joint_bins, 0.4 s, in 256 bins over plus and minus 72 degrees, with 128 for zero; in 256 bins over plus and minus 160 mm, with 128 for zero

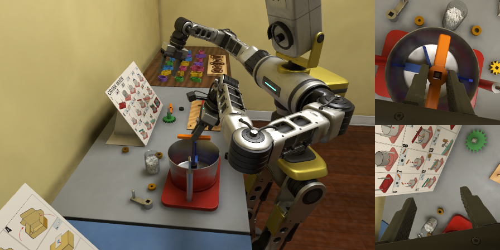R joints 139 84 -115 114 -86 90 -77, 407 -389 299, 37 1 -93, -88 -30 -36, 64. L joints 89 23 -83 126 66 -93 -98, 374 5 205, 43 -15 -89, -33 -95 0, 26. Torso joints 467. Base. Camera 567 745 705, -19 -84 -52, -98 22 0

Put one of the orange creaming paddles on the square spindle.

128 128 128 128 128 128 128 148 118 129 117 128 112 135 130 0 128 128 128 128
